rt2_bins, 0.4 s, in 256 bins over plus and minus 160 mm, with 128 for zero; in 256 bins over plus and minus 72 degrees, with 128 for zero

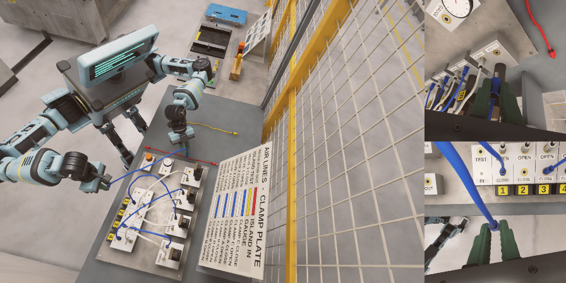R 470 -339 184, 15 12 -98, 65 -76 0, 15. L 593 9 175, 52 -20 -83, 36 93 0, 15. Base. Camera 920 -322 1062, -27 45 -85, 75 65 11

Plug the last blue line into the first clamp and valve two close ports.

0 149 91 113 132 123 120 255 149 117 86 127 128 148 255 128 128 128
